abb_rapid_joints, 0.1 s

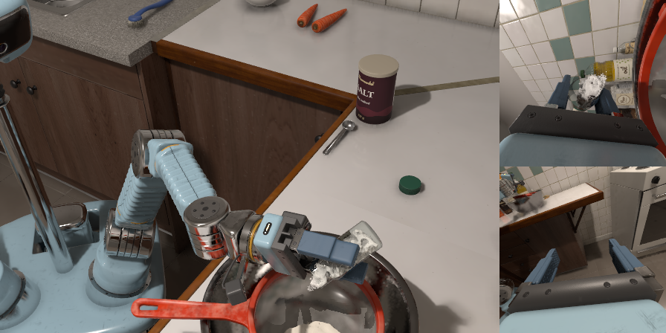R joints 0 -38 -18 119 42 60 106, 337 -282 935, 73 64 -26, 64 -76 -10, 94. L joints -5 12 -12 67 68 -38 -22, 615 546 1109, 65 74 16, -16 35 -92, 46. Torso joints 244. Camera 1061 350 1681, -76 12 -64, 20 98 -5
T_ROB_R: MoveAbsJ [0.1,-37.8,-17.7,119.3,41.9,59.9,106.2], vmax, fine, tool0;
T_ROB_R: g_MoveTo 94.0;
T_ROB_L: MoveAbsJ [-4.6,12.1,-12.2,66.7,67.9,-38.1,-22.0], vmax, fine, tool0;
T_ROB_L: g_MoveTo 45.6;
Set_torso [243.8];

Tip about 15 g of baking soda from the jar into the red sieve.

T_ROB_R: MoveAbsJ [0.1,-37.8,-17.8,119.3,41.9,60.0,106.1], vmax, fine, tool0;
T_ROB_L: MoveAbsJ [-4.0,12.0,-12.4,66.3,68.1,-37.2,-22.1], vmax, fine, tool0;
T_ROB_L: g_MoveTo 36.0;
